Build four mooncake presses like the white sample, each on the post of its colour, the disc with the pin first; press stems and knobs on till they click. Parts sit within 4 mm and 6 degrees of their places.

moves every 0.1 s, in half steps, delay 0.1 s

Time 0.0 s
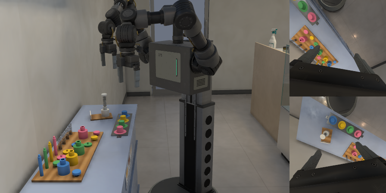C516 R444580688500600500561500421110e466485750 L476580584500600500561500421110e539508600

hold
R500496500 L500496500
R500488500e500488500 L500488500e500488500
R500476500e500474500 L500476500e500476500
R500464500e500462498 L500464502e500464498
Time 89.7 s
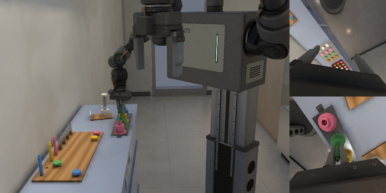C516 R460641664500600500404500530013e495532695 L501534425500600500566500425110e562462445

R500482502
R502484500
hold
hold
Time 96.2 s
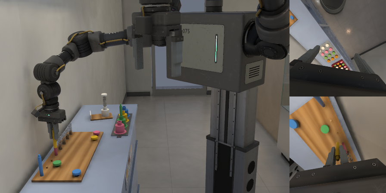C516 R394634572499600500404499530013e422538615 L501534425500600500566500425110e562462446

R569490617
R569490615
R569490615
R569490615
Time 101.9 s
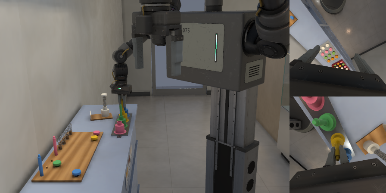C516 R460639685500600500405500530013e504527696 L501534425500600500566500425110e562462445

hold
R500506498
R500514498
R500524500
R500532500
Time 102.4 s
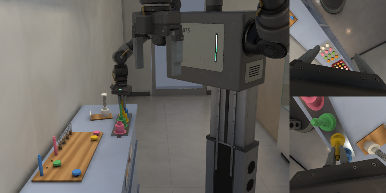C516 R460640685500600500405500530013e503527696 L501534425500600500566500425110e562462445

R500532500
hold
R500520502
R500506502e504502501
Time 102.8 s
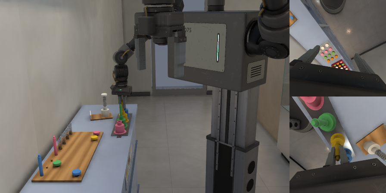C516 R460640685499600501405499530013e502528696 L502534424500600500566501425110e562462445

R500496502e509498502
R500488500e507496502
R501486498
hold
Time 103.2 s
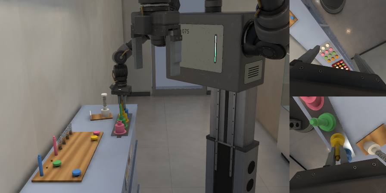C516 R460640685500600500405500530013e504527696 L500534426500600500566500424110e562462446

R502498500
hold
hold
hold
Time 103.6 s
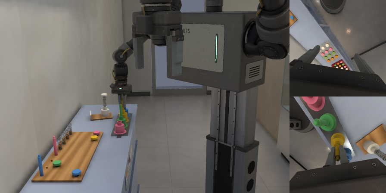C516 R460639685500600500405500530013e504527696 L501534425500600500566500425110e562462446

hold
hold
hold
hold
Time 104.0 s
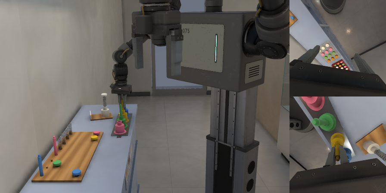C516 R460639685500600500405500530013e504527696 L501534425500600500566500425110e562462446

hold
R500506500
R500510500500500500517
R500508500
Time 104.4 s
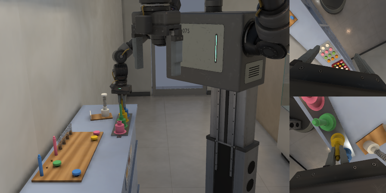C516 R460639685500600500405500530013e504527696 L501534425500600500566500425110e562462446

hold
hold
hold
hold
R502470500
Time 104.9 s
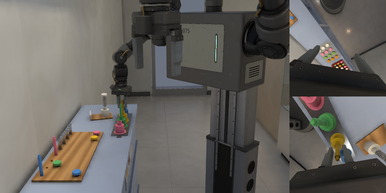C516 R460640685500600500405500530030e503527696 L501534425500600500566500425110e562462446

R502440500
R502424500e523450501
R496428493e518460500
R474444461e487474497
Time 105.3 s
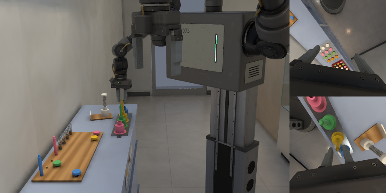C516 R460628685500600500405500530030e506521696 L501534425500600500566500425110e562462446

R452464427e447494492
R434488403e415510487
R425506393e394522480
R426514388e384528470
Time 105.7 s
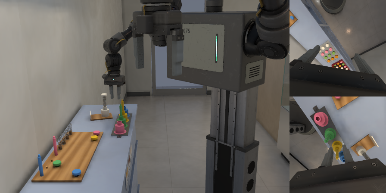C516 R450622670500600500405500530030e497518695 L501534425500600500566500425110e562462446

R428512390e382526460
R431510391e384528452
R431512391e388528443
R428512390e390526434
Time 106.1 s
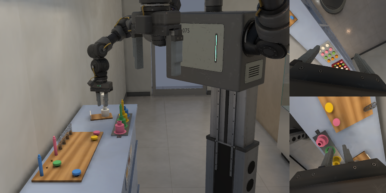C516 R435625647500600500405500530030e473524687 L501534425500600500566500425110e562462445

R426514390
R426512390
R429512392
R428512390
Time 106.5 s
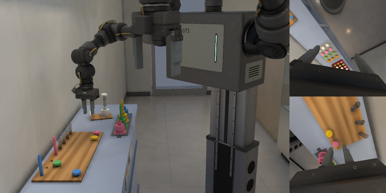C516 R420628624500600500405500530030e451529672 L501534425500600500566500425110e562462445

R428512390
R429512392
R429512392e437514390
R428512390e443512384
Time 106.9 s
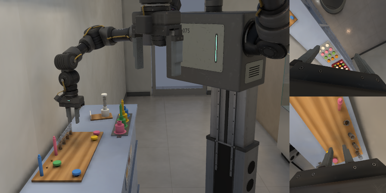C516 R405631602500600500405500530030e434534651 L501534425500600500566500425110e562462445

R429510394e454514384
R443510409500500502500e468512399
R458508428501500504500
R476504460
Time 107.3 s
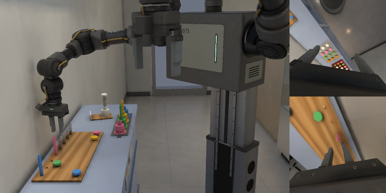C516 R392633581500600500405500530030e424537627 L501534425500600500566500425110e562462446

R493500487
hold
hold
hold
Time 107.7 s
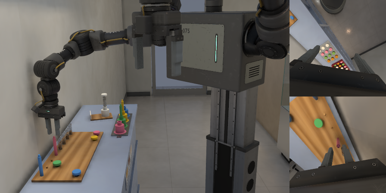C516 R390633578499600501405499530030e423537621 L501534425500600500566500425110e562462446

hold
R500516500
R500534500
R499560502
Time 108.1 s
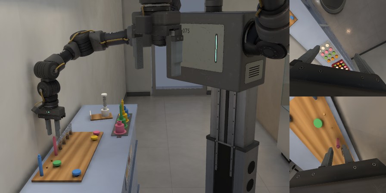C516 R390636578499600501405499530030e423538621 L501534425500600500566500425110e562462446

R499574502
R500560500
R500534500
R500512498
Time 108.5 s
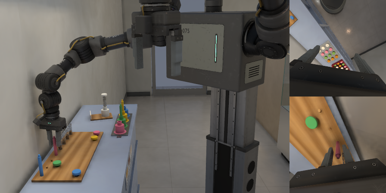C516 R389648578499600501405499530030e423545617 L501534425500600500566500425110e562462446

hold
hold
R500498502500500500477
hold
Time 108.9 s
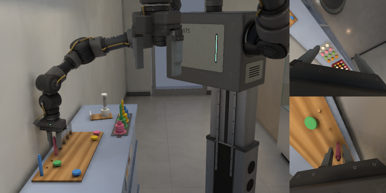C516 R390649578499600500405499530030e423546617 L501534425500600500566500425110e562462446

hold
hold
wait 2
R500466500
R507436504
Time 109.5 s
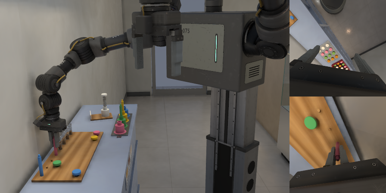C516 R389649578499600500405499530013e423546617 L501534425500600500566500425110e562462446

R535434533
R570456568500500498500
R591474589
R601486597
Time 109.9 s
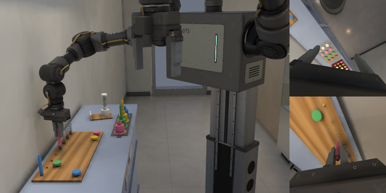C516 R396638584499600501405498530013e425539630 L501534425500600500566500425110e562462446

R604492599
R603492597
R605492596
R605492594500500498500
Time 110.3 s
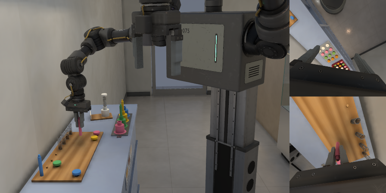C516 R417635605499600500405499530013e436535654 L501534426500600500566500425110e562462446

R606490598
R603490597
R603492597e596466584 Le500500500
R600492593e603468578
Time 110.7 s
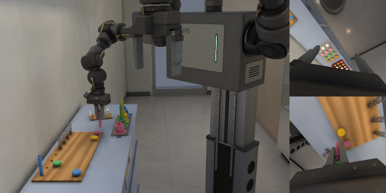C516 R439633624499600500404499530013e452529673 L501534425500600500566500425110e562462446

R587494578
R569496564
R537504536
R513510513
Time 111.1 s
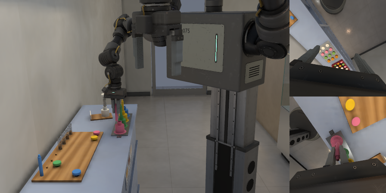C516 R457632641499600500405499530013e472522686 L501534425500600500566500425110e562462446

hold
R496504499
hold
hold
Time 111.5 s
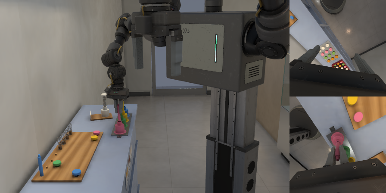C516 R458633643500600500404500530013e473522687 L501534425500600500566500425110e562462446

R502498500
R502500500
R500504500
R498508500
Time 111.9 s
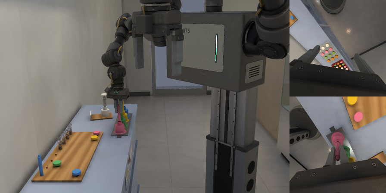C516 R458633643500600500405500530013e473522687 L501534425500600500566500425110e562462446

R500510500
R500508500
hold
hold
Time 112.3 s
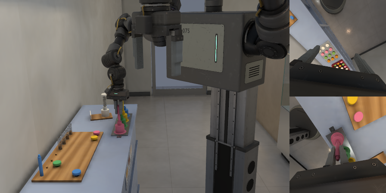C516 R458634643499600500405499530013e472522686 L501534425500600500566500425110e562462446

hold
R500502500
R502498500
R502500500
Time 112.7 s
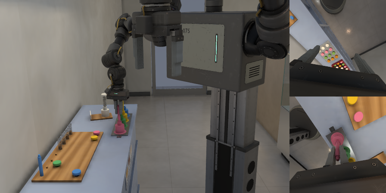C516 R458634643499600500405500530013e472522686 L501534425500600500566500425110e562462445

R502506500
hold
R500502500
hold
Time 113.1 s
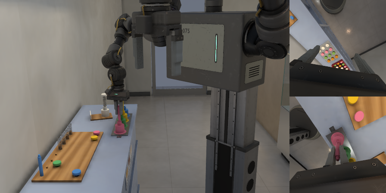C516 R459635643500600500405500530013e472522686 L501534425500600500566500425110e562462446

hold
hold
R500504500
R500510500
R500514500
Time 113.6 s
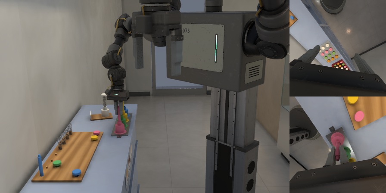C516 R458636643500600500405500530013e471522686 L501534425500600500566500425110e562462446

R500512500
R500508500
hold
hold
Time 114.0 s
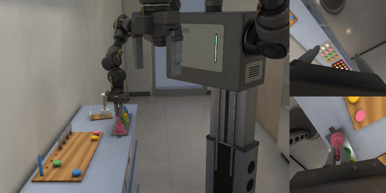C516 R458638643500600500404500530013e470523685 L501534425500600500566500425110e562462446

hold
R500512500
R500524500
R500532500
R500532500
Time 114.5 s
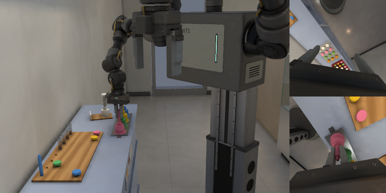C516 R458640643500600500404500530013e468524684 L501534425500600500566500425110e562462446

R500534500
hold
R499516502
R499504502
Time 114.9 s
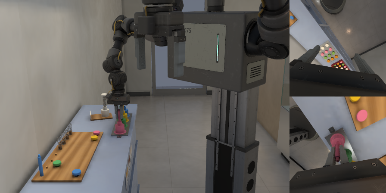C516 R459641643499600500405499530013e467524684 L502534425500600500566500425110e562462445

R499494502
R499486502
R500484500
R504490499
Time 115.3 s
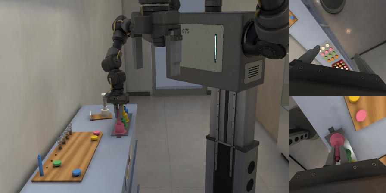C516 R458640643500600500405500530013e468524684 L501534426500600500566500425110e562462446

hold
hold
hold
hold
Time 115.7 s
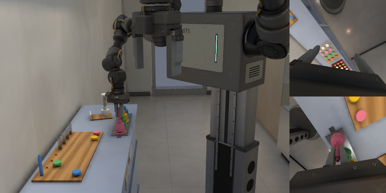C516 R458639643500600500405500530013e469523685 L501534425500600500566500425110e562462446

hold
R502506500
R500512500500500500517
R500512500
